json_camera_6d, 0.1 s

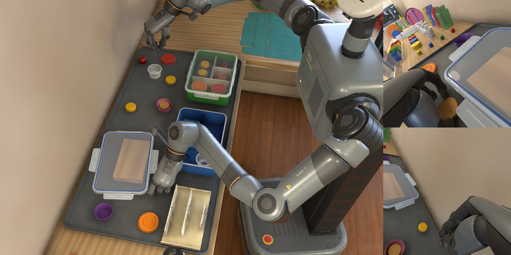R -114 -279 1328, -1 62 78, -94 26 -21, 0, tips 17 42 123, 24 53 125, 6 51 125, -13 52 121. L -108 197 1283, -15 56 82, 33 -75 57, 20, tips 17 -21 107, 26 -71 108, 6 -44 66, -13 -42 59. Camera 1126, 0 -63 -78
{"right": {"position": [-0.114, -0.279, 1.328], "rotation": [0.331, 0.740, -0.586, -0.944, 0.256, -0.210], "gripper": 0.000, "thumb": [0.017, 0.042, 0.123], "index": [0.024, 0.053, 0.125], "middle": [0.006, 0.051, 0.125], "ring": [-0.013, 0.052, 0.121]}, "left": {"position": [-0.108, 0.197, 1.283], "rotation": [-0.930, -0.359, 0.072, 0.333, -0.749, 0.573], "gripper": 0.020, "thumb": [0.017, -0.021, 0.107], "index": [0.026, -0.071, 0.108], "middle": [0.006, -0.044, 0.066], "ring": [-0.013, -0.042, 0.059]}}

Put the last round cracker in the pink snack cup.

{"right": {"position": [-0.114, -0.278, 1.329], "rotation": [0.330, 0.739, -0.587, -0.944, 0.256, -0.209], "gripper": 0.000, "thumb": [0.017, 0.045, 0.122], "index": [0.024, 0.051, 0.124], "middle": [0.006, 0.050, 0.124], "ring": [-0.013, 0.052, 0.121]}, "left": {"position": [-0.108, 0.198, 1.284], "rotation": [-0.931, -0.358, 0.075, 0.335, -0.752, 0.569], "gripper": 0.005, "thumb": [0.018, -0.023, 0.106], "index": [0.026, -0.067, 0.107], "middle": [0.006, -0.044, 0.066], "ring": [-0.013, -0.042, 0.059]}}
